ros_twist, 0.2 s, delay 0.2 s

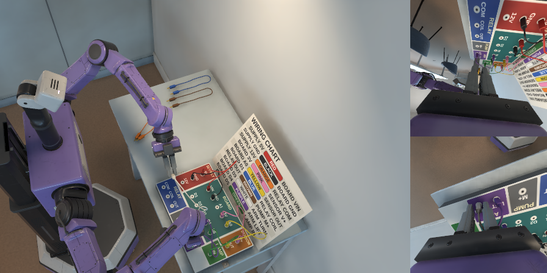R 424 -419 65, 0 -1 -100, 4 100 -1, 22. L 423 -193 193, 0 -70 -71, 100 0 0, 10. Base. Camera 256 -811 1454, 22 49 -84, 95 -32 6

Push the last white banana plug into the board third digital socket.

right_twist: {linear: {x: 0.000, y: -0.002, z: 0.152}, angular: {x: 0.00, y: 0.00, z: 0.00}}
right_gripper: {position: 0.022}
left_twist: {linear: {x: 0.000, y: 0.000, z: 0.000}, angular: {x: 0.00, y: 0.00, z: 0.00}}
left_gripper: {position: 0.000}
cmd_vel: {linear: {x: 0.000, y: 0.000}, angular: {z: 0.00}}
